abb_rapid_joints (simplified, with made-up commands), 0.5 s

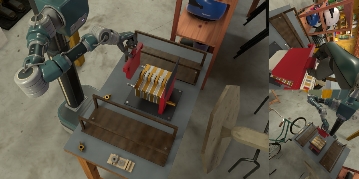R joints 101 55 -86 130 88 -48 -28, 453 -14 1157, 56 9 -82, -13 99 3, 21, tips 17 22 124, 15 70 125, 7 45 62, -10 43 56, -22 42 51. Torso joints 748. Base. Camera 878 -735 2048, -28 49 -82, 86 50 0
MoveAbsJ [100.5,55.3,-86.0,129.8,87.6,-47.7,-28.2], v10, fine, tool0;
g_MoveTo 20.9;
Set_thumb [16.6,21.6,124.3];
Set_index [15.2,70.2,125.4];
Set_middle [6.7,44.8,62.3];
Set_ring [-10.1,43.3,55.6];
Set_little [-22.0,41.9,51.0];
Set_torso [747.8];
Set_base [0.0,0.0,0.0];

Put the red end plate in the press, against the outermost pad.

MoveAbsJ [97.2,52.4,-89.7,132.0,76.9,-44.6,-20.4], v100, fine, tool0;
g_MoveTo 5.5;
Set_thumb [14.8,49.6,115.3];
Set_index [19.0,42.3,115.7];
Set_middle [6.7,44.7,62.8];
Set_ring [-10.4,42.8,55.7];
Set_little [-21.6,41.9,51.1];
Set_base [0.0,0.1,0.0];
